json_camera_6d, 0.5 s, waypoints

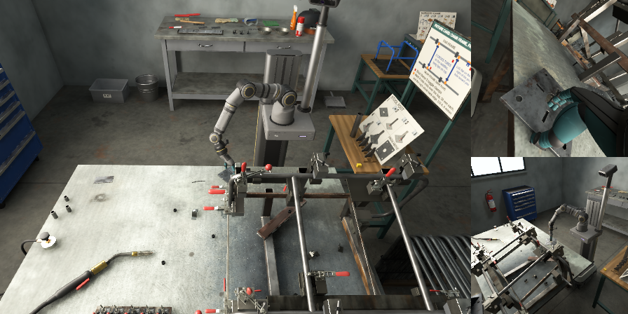R -33 78 1719, -3 76 65, 69 49 -53, 55, tips 14 8 105, 18 74 105, 5 76 105. Base. Camera 1198, 3 -75 -66
{"arm": {"position": [-0.033, 0.078, 1.719], "rotation": [0.720, -0.437, 0.540, 0.694, 0.486, -0.531], "gripper": 0.055, "thumb": [0.014, 0.008, 0.105], "index": [0.018, 0.074, 0.105], "middle": [0.005, 0.076, 0.105]}, "base": [0.000, 0.000, 0.000]}

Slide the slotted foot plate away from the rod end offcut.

{"arm": {"position": [-0.035, 0.079, 1.720], "rotation": [0.723, -0.433, 0.538, 0.690, 0.489, -0.533], "gripper": 0.081, "thumb": [0.013, -0.010, 0.104], "index": [0.018, 0.084, 0.105], "middle": [0.003, 0.092, 0.105]}, "base": [0.000, 0.000, 0.000]}
